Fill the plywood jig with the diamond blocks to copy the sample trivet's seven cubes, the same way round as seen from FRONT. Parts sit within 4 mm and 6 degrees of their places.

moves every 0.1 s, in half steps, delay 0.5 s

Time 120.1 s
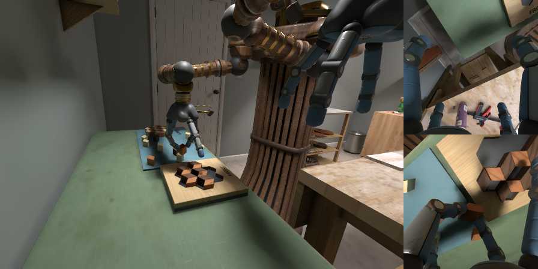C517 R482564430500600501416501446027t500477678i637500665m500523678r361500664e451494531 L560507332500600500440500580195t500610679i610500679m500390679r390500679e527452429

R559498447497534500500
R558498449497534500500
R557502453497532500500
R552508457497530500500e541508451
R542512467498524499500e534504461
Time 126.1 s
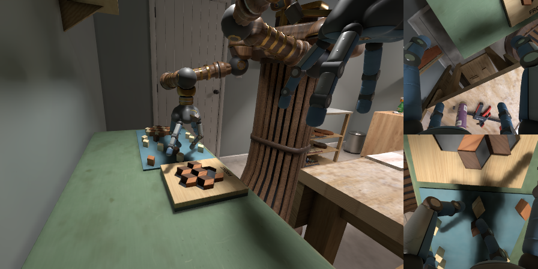C517 R480569446500600499406501534039t500471678i646500657m500529679r355500658e448503546 L560507332500600500440500580195t500610679i610500679m500390679r390500679e527452429

R499502504
hold
hold
hold
hold
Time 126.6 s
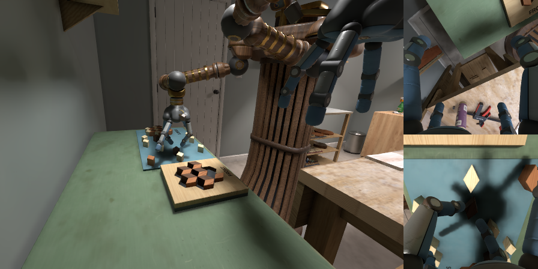C517 R470573460500600499408501539039t500471678i646500657m500529679r355500658e447505562 L560507332500600500440500580195t500610679i610500679m500390679r390500679e527452429

R502506501
R502516501500502500500
R500522500
R500522500
R502516501
R502508501
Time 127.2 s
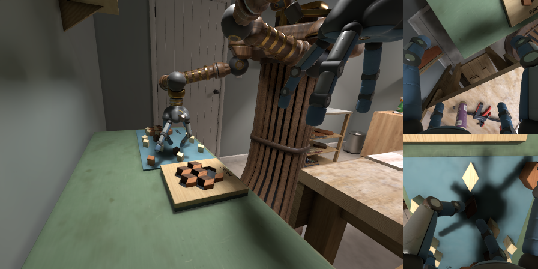C517 R469573461500600500408500540039t500471678i646500657m500529679r355500658e447506562 L560507332500600500440500580195t500610679i610500679m500390679r390500679e527452429

hold
hold
hold
hold
hold
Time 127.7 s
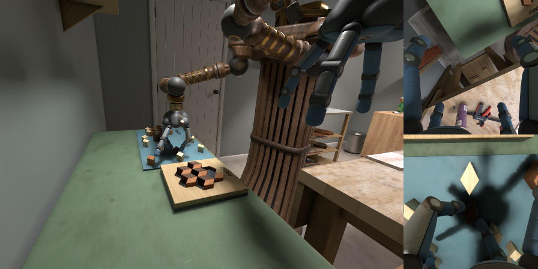C517 R469578461500600500409500541039t500471678i646500657m500529679r355500658e448509563 L560507332500600500440500580195t500610679i610500679m500390679r390500679e527452429

R503498500
hold
R503500500
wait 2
Rt500502500m500498500
Rt500507500m500492500
Rt500501500i499500501m500498499
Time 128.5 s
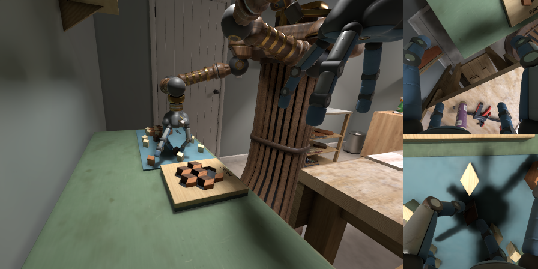C517 R469579460500600500409500541039t500471678i646500657m500529679r355500658e448509562 L560507332500600500440500580195t500610679i610500679m500390679r390500679e527452429

Rt500501500i496500504m500497499r501500501
Rt500503500i499500500m500496500r499500499
Ri501500499m500497501
Rt500504500m500496500
Rt500501499i501500499r499500499
R502496501i496500504m500497498r501500501
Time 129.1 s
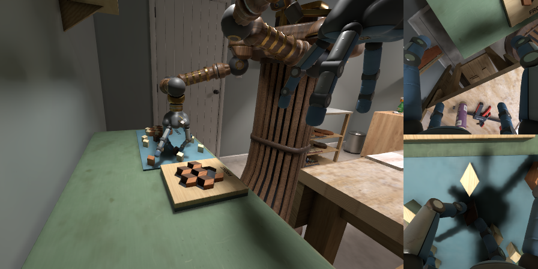C517 R469579460500600500409500541030t500475678i646500657m500525679r355500658e448509562 L560507332500600500440500580195t500610679i610500679m500390679r390500679e527452429

R502486501t500502499i494500505m500496498r502500502
R502472501t500503499i494500505r502500502
R502460501i497500502e494476495
R504452501i497500502r502500501
R508456493500496500500
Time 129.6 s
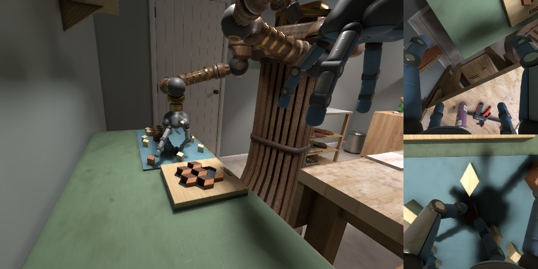C517 R469579460500600500409500541026t500477679i646500658m500523679r356500659e448509562 L560507332500600500440500580195t500610679i610500679m500390679r390500679e527452429

R515466484500488500500
R526474469500478500500
R538480456501470498500e503482440
R543488450500466500500e506482432
R544494448500464500500e509490434
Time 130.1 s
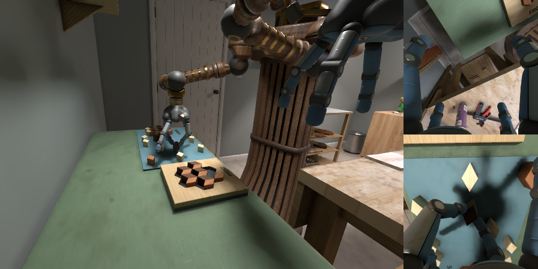C517 R469571460500600500409500541026t500477679i639500663m500522679r359500662e447505562 L560507332500600500440500580195t500610679i610500679m500390679r390500679e527451429

R545496449500464500500e513494432
R543496450499464502500e514494438
R543498450497464500500e517494438
R544500448498464499500e518494439
R545498449500464500500
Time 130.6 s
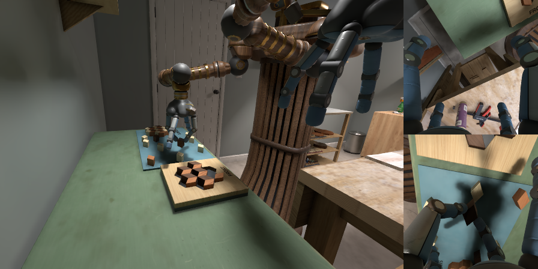C517 R477564451500600500402500519026t500477679i638500664m500522679r365500667e447500550 L560507332500600500440500580195t500610679i610500679m500390679r390500679e527452429

R545498449500464500500
R544498448497464500500
R543498450497466500500e525492444
R543498450498466499500e526492445
R543498450498464499500e530494443
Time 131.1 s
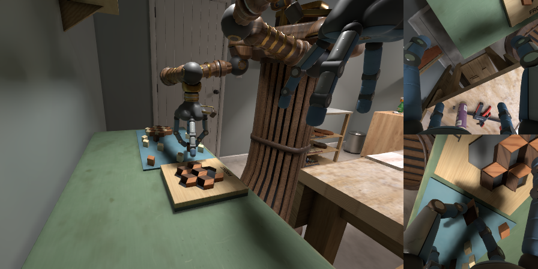C517 R489564436500600500401500483026t500477679i638500664m500522679r365500667e451497532 L560507332500600500440500580195t500610679i610500679m500390679r390500679e527451429

R544498451497464500500e533494442
R543500452499464502500e535492444
R539504454500468500500
R534510461498472499500
R525514474497480500500
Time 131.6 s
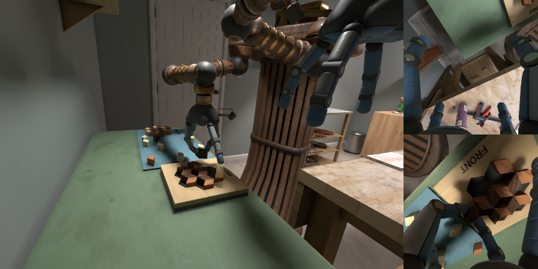C517 R501564421500600501413501451026t500477679i638500664m500522679r365500667e458495515 L560507331500600500440500580195t500610679i610500679m500390679r390500679e527452429

R512512487497488500500
R505506496
hold
hold
R502498501
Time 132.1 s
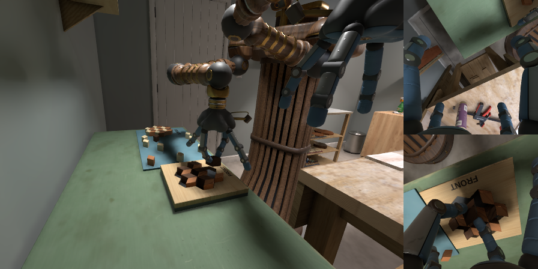C517 R512566407500600501434501425026t500477679i638500664m500522679r365500667e467494500 L560507331500600500440500580195t500610679i610500679m500390679r390500679e527452429

hold
R502502504498498499500
R501508506
R498516503
R496520499
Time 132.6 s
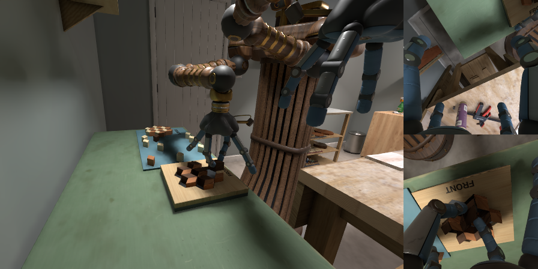C517 R514568405500600500438500422026t500477679i638500664m500522679r365500667e469495499 L560507331500600500440500580195t500610679i610500679m500390679r390500679e527452429

R498522499
R502524501e504508498
R502524504
R504518505
R502512504
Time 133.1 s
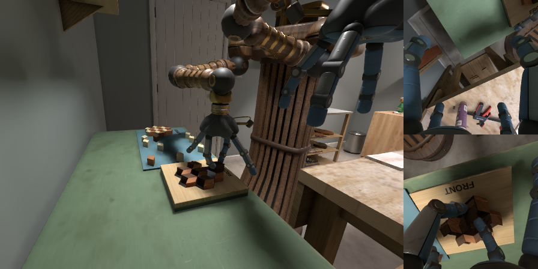C517 R514570405501600500439500421026t500477679i638500664m500522679r365500667e469497499 L560507331500600500440500580195t500610679i610500679m500390679r390500679e527452429

R500506503t500502499i499500501m501498499r495500496
R500502503t500501500m500499500r498500499
R500500503t500499500i501500500m500501500r499500500
Rt500498500i501500499m500501500
Rt500498500m500502500r501500501
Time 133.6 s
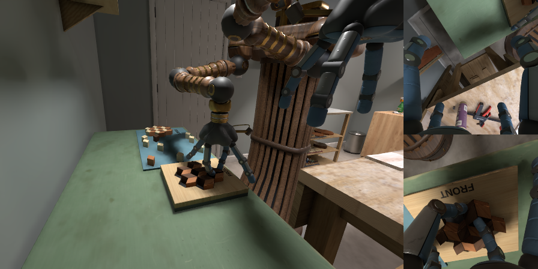C517 R514577404501600500439500421026t500477679i638500664m499522679r365500667e470499499 L560507331500600500440500580195t500610679i610500679m500390679r390500679e527452429

Rt500497500i502500498m500502500
Rt500498500i504500497m500502500r499500499
Ri507500494m500502500r494500495
Ri508500493r492500493
Ri509500493r492500493
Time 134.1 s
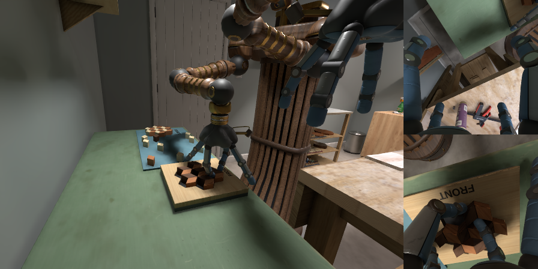C517 R514578404501600500439500421028t500476679i639500663m500524679r364500666e470500499 L560507331500600500440500580195t500610679i610500679m500390679r390500679e527452429

Ri509500492r494500495
Ri505500496
Ri502500498
hold
hold
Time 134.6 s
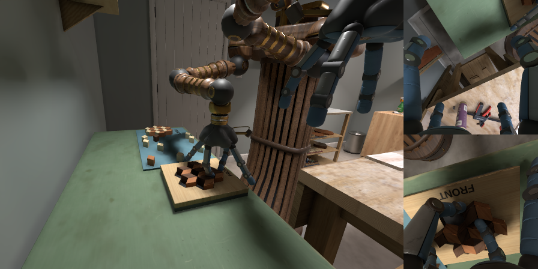C517 R514578404501600500439500421033t500473679i638500665m500526679r360500663e470500499 L560507331500600500440500580195t500610679i610500679m500390679r390500679e527452429

R499498504
hold
Rr500500499
hold
Rr499500499
hold
R500486503t500497500m500503500
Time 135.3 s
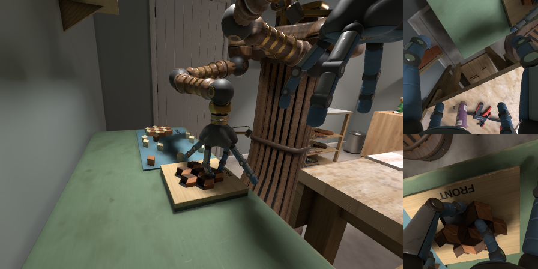C517 R514578404501600500439500421034t500473679i645500658m500526679r354500658e470500499 L560507331500600500440500580195t500610679i610500679m500390679r390500679e527452429

R500464503
R492454507t500498500
R482460511500498500500
R460476520500496500500e479488524
R433490530500492500500e470488537
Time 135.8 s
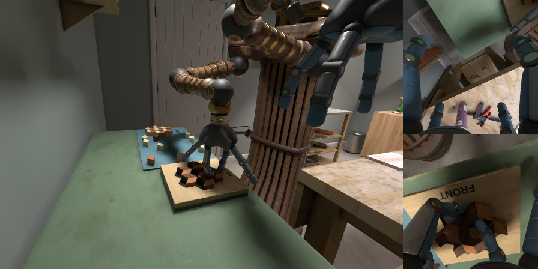C517 R514578405501600500439500421034t500473679i646500658m500526679r354500657e470500499 L560507331500600500440500580195t500610679i610500679m500390679r390500679e527452429

R412498537500492500500e463494552
R407500541500492500500e466500552
R407498541500490500500e469500552
R407498541500490500500e471498553
R407498541502492501500e475494546
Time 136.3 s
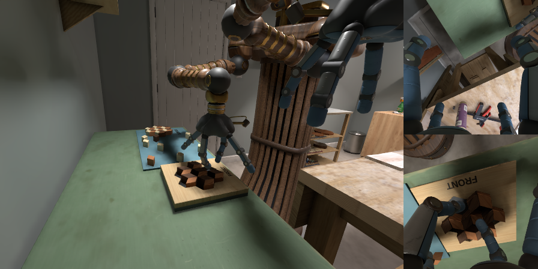C517 R509569407501600499440500420039t500471679i646500658m500529679r354500657e466496503 L560507331500600500440500580195t500610679i610500679m500390679r390500679e527451429

R406498539502492501500e478496546
R406500539500490500500e480498543
R406502539500490500500
R411504539500492503500
R421510536500492503500
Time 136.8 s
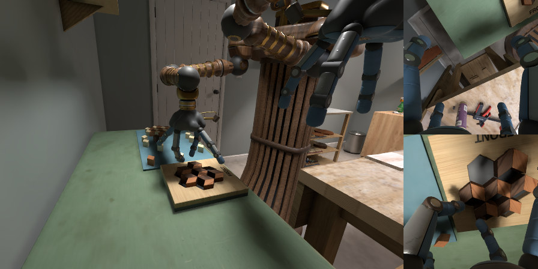C517 R483569417501600499448500415039t500471679i646500658m500529679r354500657e456494519 L560507331500600500440500580195t500610679i610500679m500390679r390500679e527452429

R437512528502494501500e494502521
R460514517502496501500
R480510510
hold
hold
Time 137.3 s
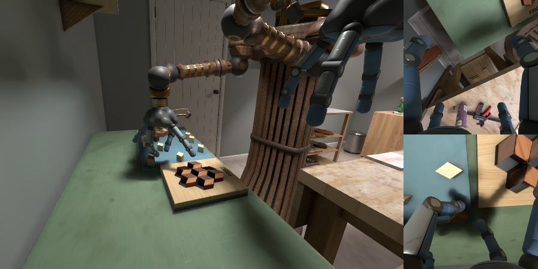C517 R457570427501600500455500410039t500471679i646500658m500529679r354500657e450494532 L560507332500600500440500580195t500610679i610500679m500390679r390500679e527451429

R502498501
hold
R502504501
R502512501
R502518501499502502500
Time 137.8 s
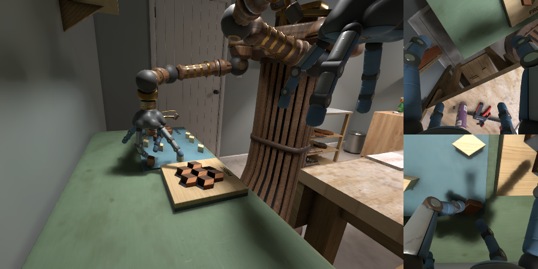C517 R447573432500600500459500409039t500471679i646500658m500529679r354500657e449494536 L560507332500600500440500580195t500610679i610500679m500390679r390500679e527451429

R502522501
R500520503
R499512502
R502504501
hold
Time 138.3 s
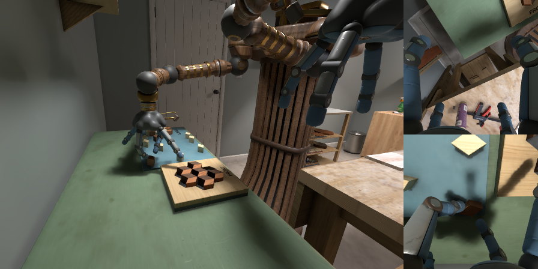C517 R447575432500600500459500409039t500471679i646500658m500529679r354500657e449495536 L560507332500600500440500580195t500610679i610500679m500390679r390500679e527451429

R502498501
hold
hold
hold
Rt500503500m500497500
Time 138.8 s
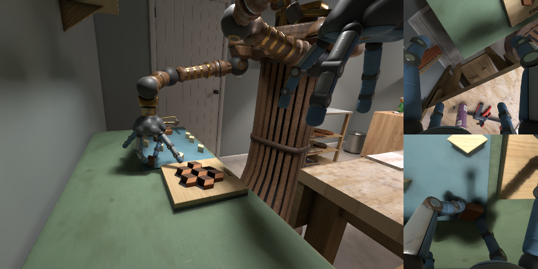C517 R447579432500600500458500409039t500471679i646500658m500529679r354500657e450498536 L560507332500600500440500580195t500610679i610500679m500390679r390500679e527451429

Rt500505500m500495500
Rt500505500m500495500
Rt500505500m500494500
Rt500505500m500494500
Rt500502499i499500501m500496498r502500502
R502496501i496500504r505500504
R502486501i494500505r505500504
R500474503t500502499r504500503e498482496
R500460503i498500502r504500503
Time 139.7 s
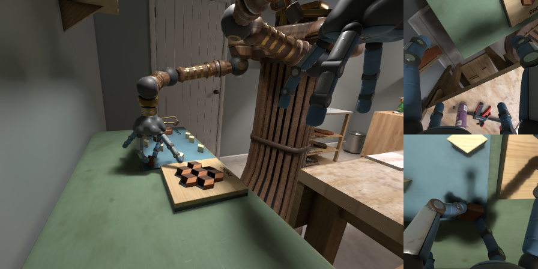C517 R446579432499600500458500409028t500476679i646500658m500524679r354500657e450498536 L560507332500600500440500580195t500610679i610500679m500390679r390500679e527451429

R503450502i497500502m500498499r504500503
R511456498501504498500
R521466496501512498500i498500501
R537474490500520500500i499500501
R552480484500528500500
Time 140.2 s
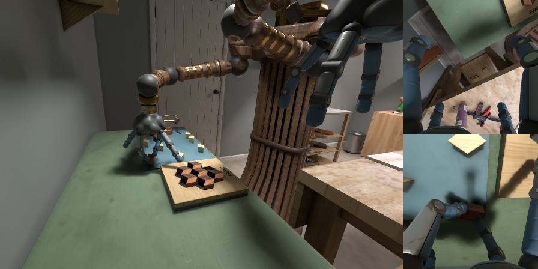C517 R446576432500600500458500409026t500477679i640500663m500523678r359500662e449496536 L560507332500600500440500580195t500610679i610500679m500390679r390500679e527451429

R560488483500534500500e509496472
R563492482500536500500
R565496483500534500500
R562498484500534500500
R563498482498534499500
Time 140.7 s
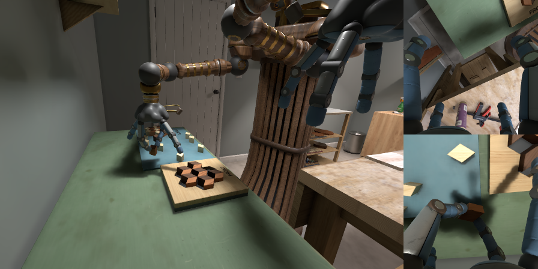C517 R451566430500600500450500413026t500477679i637500664m500523678r363500664e449491535 L560507332500600500440500580195t500610679i610500679m500390679r390500679e527451429

R563498482500534497500
R563498482501534498500e516506465
R562498484500534500500e516502465
R562498484498534499500e517508468
R564498485498534499500e519512464
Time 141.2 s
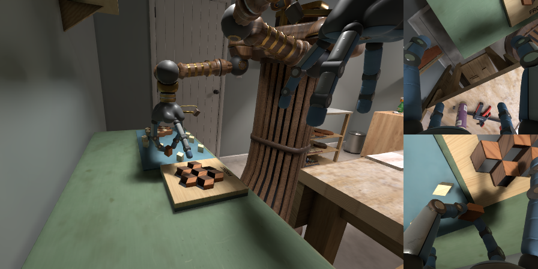C517 R468564425499600500424500435026t500477679i637500665m500523678r363500664e451492528 L560507332500600500440500580195t500610679i610500679m500390679r390500679e527452429

R565500483500534500500e522510461
R563500482500534500500
R563498482498534499500
R562498484498534499500
R555504486500532500500
